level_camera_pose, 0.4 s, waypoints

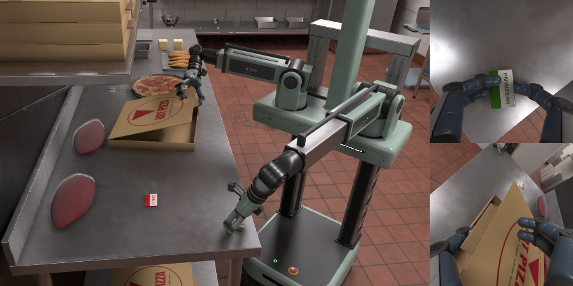R -79 702 1453, -8 58 -81, -71 -61 -36, 50, tips 0 -34 131, 12 33 132, -12 33 132. L 86 841 890, -37 91 18, 55 6 84, 28, tips 0 28 129, 12 -8 131, -12 -25 130. Camera 845, 2 52 85, 100 -4 0
R480675613492558419429439464050t500500500i500500500m500500500 L521710472463591518555506584028t500500500i500500500m500500500

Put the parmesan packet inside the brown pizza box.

R466651615473562426429435471050t500500499 L521710473463591519555505584008t500491498i500503498m500504499
